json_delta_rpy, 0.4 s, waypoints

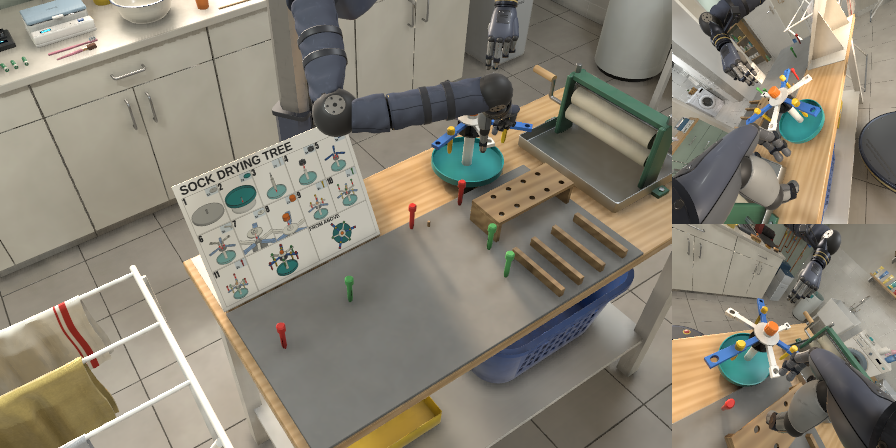R 482 -200 1079, -1 2 -100, 0 100 2, 53, tips 15 13 125, 24 80 125, 6 81 125, -10 40 66, -22 39 59. L 404 159 1062, 0 0 -100, -20 98 0, 35, tips 15 -22 124, 23 -72 125, 6 -72 125, -10 -40 66, -21 -39 60. Base. Camera 685 -1387 1984, -32 63 -71, 91 41 -5

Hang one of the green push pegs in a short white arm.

{"right": {"position": {"x": 55.7, "y": -96.6, "z": -38.8}, "rotation": {"roll": -0.4, "pitch": -0.6, "yaw": -24.7}, "thumb": {"thumb_x": 0.1, "thumb_y": 0.1, "thumb_z": 0.0}, "index": {"index_x": 0.0, "index_y": 0.1, "index_z": 0.0}, "middle": {"middle_x": 0.0, "middle_y": 0.1, "middle_z": 0.0}, "ring": {"ring_x": -0.1, "ring_y": -0.1, "ring_z": -0.8}, "little": {"little_x": 0.2, "little_y": 0.0, "little_z": 0.3}}, "left": {"position": {"x": 0.1, "y": -0.1, "z": 0.0}, "thumb": {"thumb_x": -0.3, "thumb_y": 0.3, "thumb_z": 0.0}, "index": {"index_x": 0.0, "index_y": -0.3, "index_z": 0.0}, "middle": {"middle_x": 0.0, "middle_y": -0.1, "middle_z": 0.0}, "ring": {"ring_x": 0.0, "ring_y": 0.0, "ring_z": -0.1}, "little": {"little_x": 0.3, "little_y": 0.1, "little_z": 0.1}}, "base": {"forward": 0.0, "left": -0.1, "turn_left": 0.0}}
